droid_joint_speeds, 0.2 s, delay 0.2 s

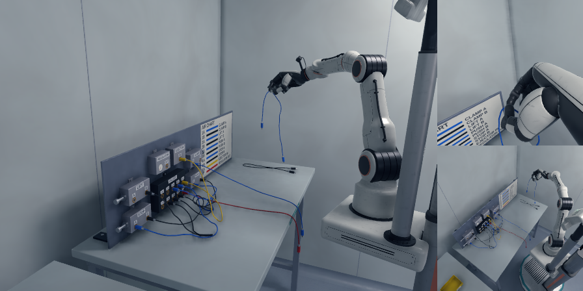R joints 42 17 80 -104 -51 168, 725 -325 1286, 58 45 -68, 76 -61 23, 0, tips 26 56 155, 27 73 157, 9 63 95, -14 59 85, -30 58 76. Torso joints 517. Base. Camera -225 1230 1471, 62 -74 -26, -77 -64 1

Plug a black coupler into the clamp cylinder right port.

[-0.28, -0.04, 0.07, 0.05, 0.14, -0.03, 1.00, 0.000, 0.000, 0.000, 0.000, 0.000, 0.000, 0.000, 0.000, 0.000, 0.000, 0.000, 0.000, 0.000, 0.000, 0.000, 0.000, 0.000, 0.000, 0.00]
